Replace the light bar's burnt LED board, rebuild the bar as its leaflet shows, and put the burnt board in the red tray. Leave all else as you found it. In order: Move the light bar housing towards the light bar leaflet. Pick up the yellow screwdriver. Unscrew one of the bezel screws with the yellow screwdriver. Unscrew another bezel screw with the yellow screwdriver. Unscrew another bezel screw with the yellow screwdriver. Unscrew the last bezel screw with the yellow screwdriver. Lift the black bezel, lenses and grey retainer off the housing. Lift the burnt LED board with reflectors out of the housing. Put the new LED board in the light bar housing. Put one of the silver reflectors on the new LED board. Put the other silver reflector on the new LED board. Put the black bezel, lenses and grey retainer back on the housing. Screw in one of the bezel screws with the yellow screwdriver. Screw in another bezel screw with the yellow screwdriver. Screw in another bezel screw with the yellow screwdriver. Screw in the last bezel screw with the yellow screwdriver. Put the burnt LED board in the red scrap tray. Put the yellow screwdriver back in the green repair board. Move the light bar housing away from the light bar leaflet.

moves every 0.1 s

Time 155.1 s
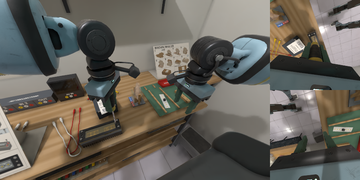C539 R552573313500600500464500593055e626535298 L483564305500600501476501403029e420501260 E479539

R487502498500500500520 L466488478e468491476
R474504496 L457492471e459495470
R460505496 L452495468e453505468
R451506495 L451497468e452513468
R448507494 L452497468
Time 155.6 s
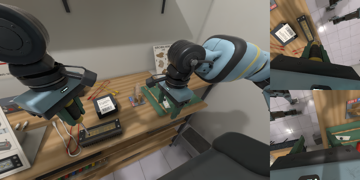C539 R533575311500600500464500593075e613532309 L458559289500600501475501403029e398501244 E479539

R447508493 L452495468e457519463
R447508493 L452496467e459523460
R446507494 L451496467
R446507494 L451496467
R447507493e446496510 L452496468
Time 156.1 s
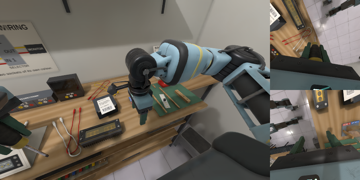C539 R504579307500600500464500593075e583530321 L432557271500600501475501403029e377511221 E479539

R447507493500501500500 L452496468
R447507494 L453496468
R447508494500500501500 L457497471
R447508493 L467497478
R448507493 L478498486e497509478
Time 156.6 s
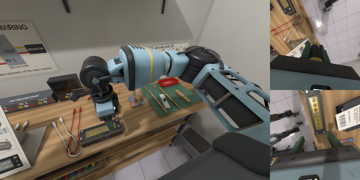C539 R475583304500600500465500594075e553530322 L410555257500600501475501403029e369523197 E479539

R450507494 L489499493
R455506495
R468505497
R481503499
R492501500
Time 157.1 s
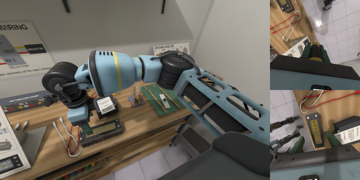C539 R457586301500600500465500594075e534532316 L409555256499600501475500403029e368524194 E479539

hold
R500500500
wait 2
R502504501
R505510502
R510518504
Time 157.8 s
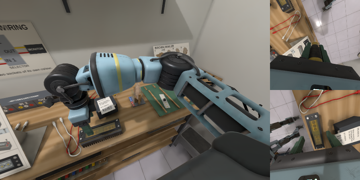C539 R457587302500600500465500594075e534533316 L409555256500600501475500403029e368524194 E479539

R513524506
R512527506e512511506
R510527505e507510504
R505523502
R502520501
